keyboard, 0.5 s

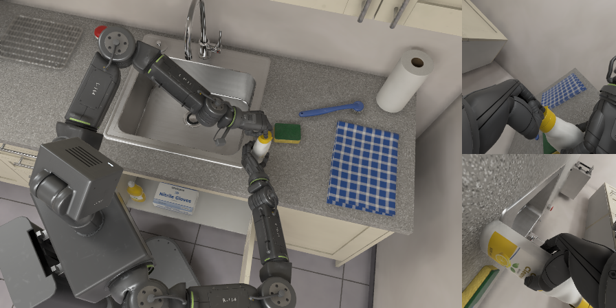R 127 1148 566, 49 26 83, -86 0 51, 40, tips 14 13 105, 18 66 105, 3 65 105, -11 65 102, -23 64 92. L 130 1033 559, 39 92 1, -92 39 -2, 0, tips 18 -38 68, 14 -44 106, 5 -37 62, -9 -34 55, -19 -33 50. Camera 2165, 3 90 43, 100 -3 0

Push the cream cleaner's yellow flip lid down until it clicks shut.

R> d1 f1 w1 x15 thumb -1 0 -1 L> d2 r13 w1 index 0 3 -1
